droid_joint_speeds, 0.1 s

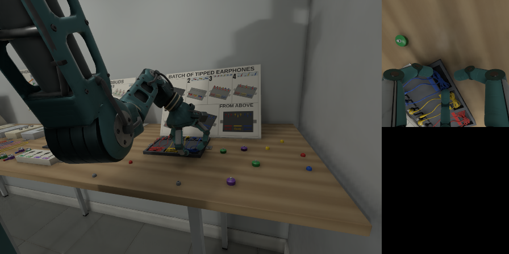R joints -71 10 98 -43 -92 -119, 288 322 16, 9 -5 -99, -100 0 -9, 47, tips 0 -36 141, 23 13 135, -28 16 138. Torso joints 685. Base. Camera 195 -172 255, 20 93 -30, 97 -24 -10

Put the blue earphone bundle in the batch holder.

[0.00, 0.02, 0.07, 0.00, -0.06, -0.06, 0.63, 0.000, -0.006, 0.016, 0.026, 0.014, 0.020, -0.033, 0.022, 0.040, 0.000, 0.000, 0.000, 0.00]
